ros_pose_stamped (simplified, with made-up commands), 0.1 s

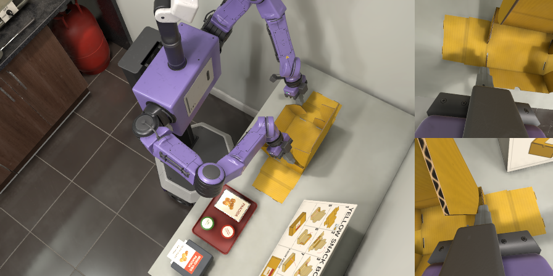R 537 -15 74, 62 -7 -78, -11 -99 0, 0. L 461 228 110, 36 -4 -93, -10 -99 0, 0. Base. Camera 607 -582 1531, -26 31 -91, 87 50 -8
right_pose: {position: {x: 0.5369, y: -0.0146, z: 0.0744}, orientation: {x: 0.942, y: -0.054, z: 0.330, w: 0.017}}
right_gripper: {position: 0.0000}
left_pose: {position: {x: 0.4613, y: 0.2277, z: 0.1102}, orientation: {x: 0.982, y: -0.051, z: 0.183, w: 0.010}}
left_gripper: {position: 0.0000}
base: {forward: 0.0000, left: 0.0000, turn_left: 0.000}

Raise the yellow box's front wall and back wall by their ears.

right_pose: {position: {x: 0.5382, y: -0.0146, z: 0.0726}, orientation: {x: 0.943, y: -0.054, z: 0.329, w: 0.017}}
left_pose: {position: {x: 0.4760, y: 0.2218, z: 0.1012}, orientation: {x: 0.984, y: -0.042, z: 0.173, w: 0.007}}
base: {forward: 0.0001, left: 0.0000, turn_left: 0.000}
